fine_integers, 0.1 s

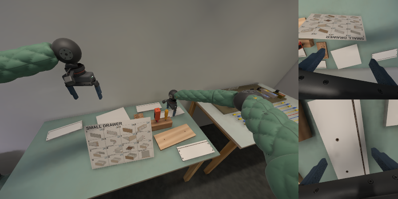R 910 -220 40, 0 0 -100, 94 35 0, 110. L 566 301 486, 0 0 -100, 0 100 0, 110. Base. Camera 151 1 799, 78 0 -62, 0 -100 0
90971,-22047,4050,17884,25804,4,11000,56641,30079,48628,1,-31398,9,11000,0,0,0

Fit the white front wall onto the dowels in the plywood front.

90966,-22428,4017,17890,25794,-36,11000,56690,30202,48570,8,-31380,8,11000,-2,-1,-3
